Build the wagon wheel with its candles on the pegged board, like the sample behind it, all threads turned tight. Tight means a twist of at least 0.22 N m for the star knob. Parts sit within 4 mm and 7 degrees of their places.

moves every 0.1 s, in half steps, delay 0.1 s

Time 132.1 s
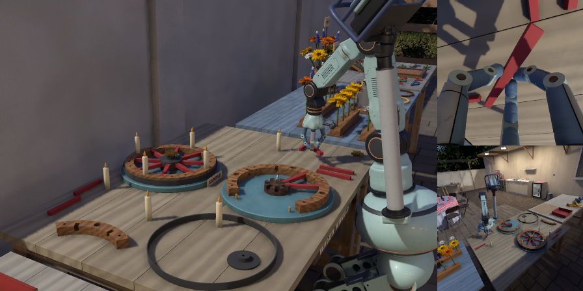C520 R595669715504600504404504473012t500482647i509507644m490507644e636549662

R425484400502522498500
R425484400500522498500
R425484400500520498500
R423484400502520498500
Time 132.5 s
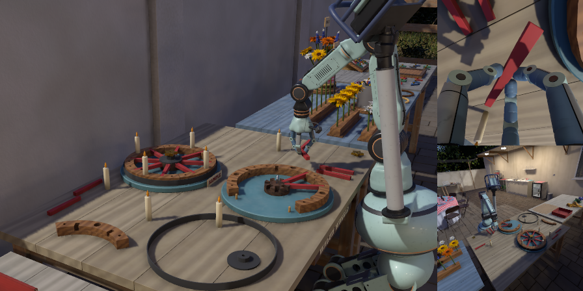C520 R579665694507600506401507490012t500482647i509507644m490507645e636548661

R423484400502520500500
R425486400500518500500t500511495i502493499m497494499
R427492402500516500500
R431504408500514500500
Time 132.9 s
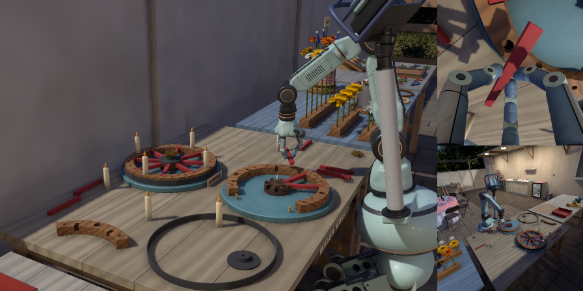C520 R563662673509599507400508503012t500482647i509507644m489507644e628550662

R449526433500508500500
R472542464500504500500
R489532485
hold
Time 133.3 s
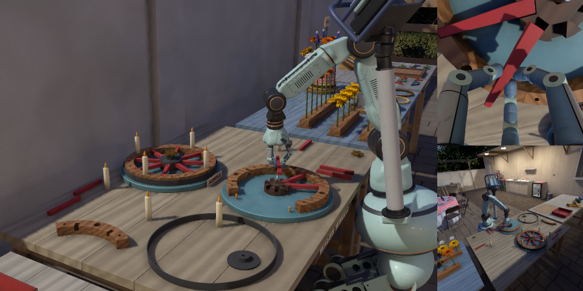C520 R555666661510599508401509509013t500482647i509507644m489507644e619553661

R500502500
hold
hold
hold
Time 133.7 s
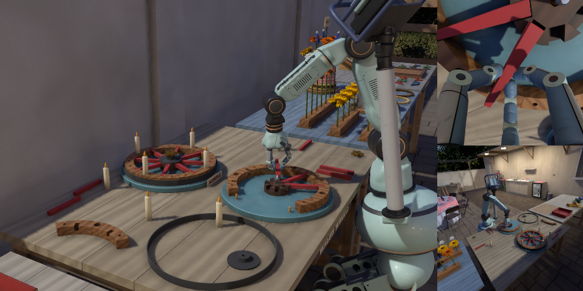C520 R554668660509599508401508509013t500482647i509507644m489507644e618553661

R500500500498504502500
R498502502498508506500
R498504504500506506500
R498506502500504504500
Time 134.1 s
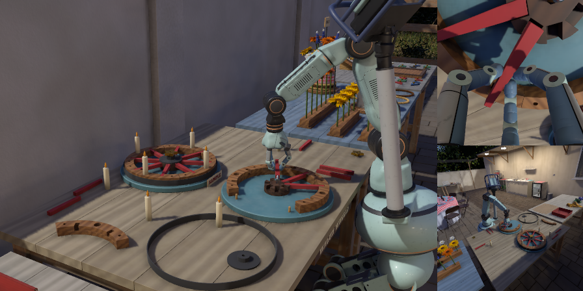C520 R554669661507600506401506513013t500482647i509507644m489507644e619553661

R498508500
R502508500
R504506498
R504504498
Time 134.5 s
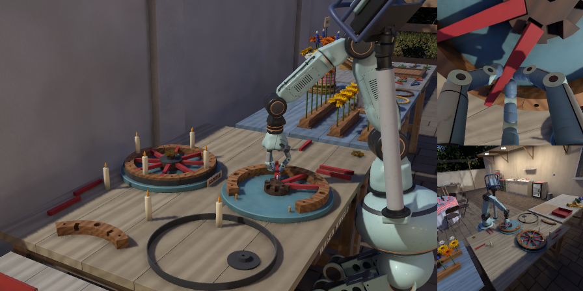C520 R554670661506600506401505514013t500482647i509507644m489507644e619553661

R502504498
R500506496
R498508496
R498506498
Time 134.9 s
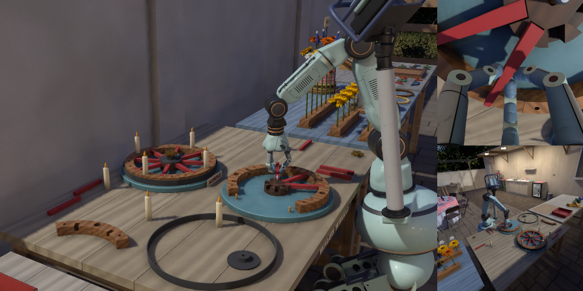C520 R554671660506600506401505514013t500482647i509507644m489507644e618554661

R496506500
R496506500
R498506500498500500500
R500508502494500500500
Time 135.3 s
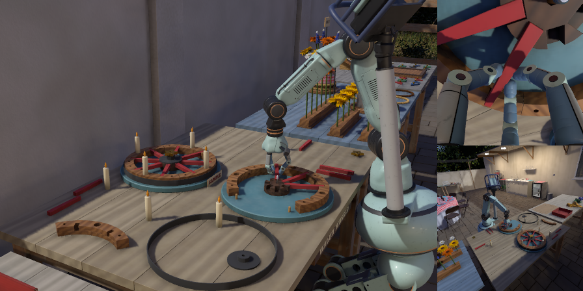C520 R554673660506600506401505513013t500481647i509506644m489507644e617554661

R502512504490500501500
R502512504490500501500
hold
hold
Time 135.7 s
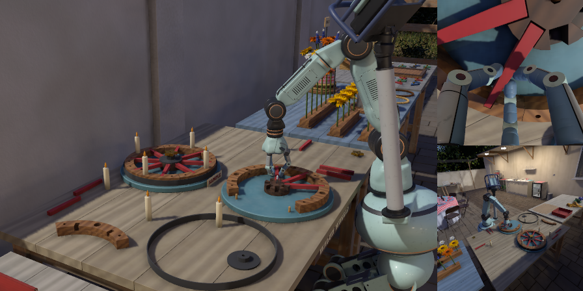C520 R554674660506600500401506513013t500481647i510506644m489507644e616554662

Rt500509496i500497499m499497500
R502500500t500503499i500498500m500499500
Rt500499500i501500500m499500500
R502500498t500496500i503501500m497501500
Rt500495500i505502500m495502500
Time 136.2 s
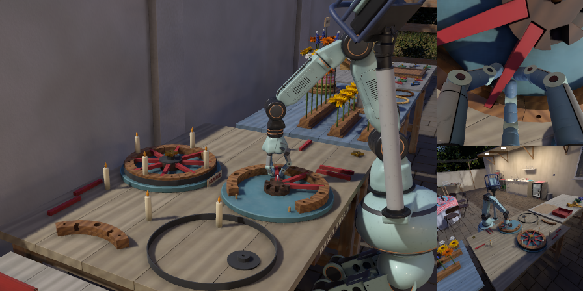C520 R554674660505600500401505513015t500480647i510508644m489508644e616554662

R504496500t500490499i514506501m488506501
R506476508t500494500i515507502m486506502
R509456520500502500500i510505502m489505502
R523456553500504502500i504502501m496502501
